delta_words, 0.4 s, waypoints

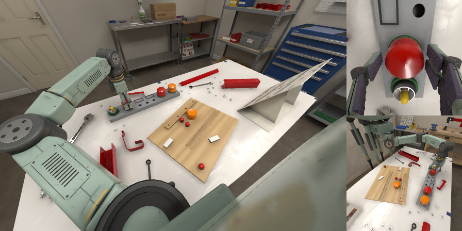R -269 442 503, 0 100 0, 53 0 -85, 69. Base. Head -29 48. Camera 506, 0 74 67, 100 0 0

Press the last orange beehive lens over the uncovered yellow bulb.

R right 10 up 26 near 1 tipaway 0 E500500
